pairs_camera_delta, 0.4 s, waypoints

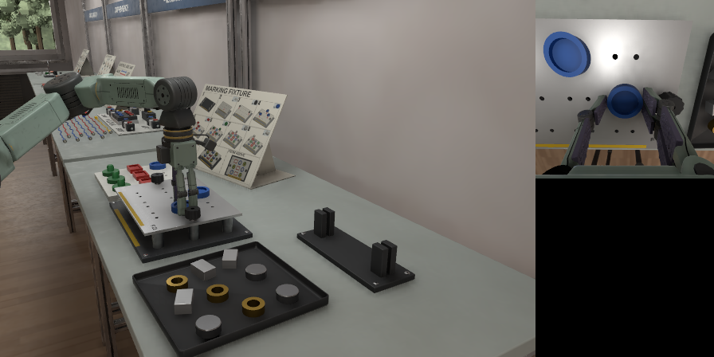R -195 53 1027, 0 95 31, 48 27 -83, 56. Base. Camera 1305, 0 -95 -31

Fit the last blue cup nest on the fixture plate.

position x=+0 y=-12 z=-4 rotation rx=+0.0 ry=+0.2 rz=-0.4 grip=+7 | base forward=+0 left=+0 turn_left=+0.0
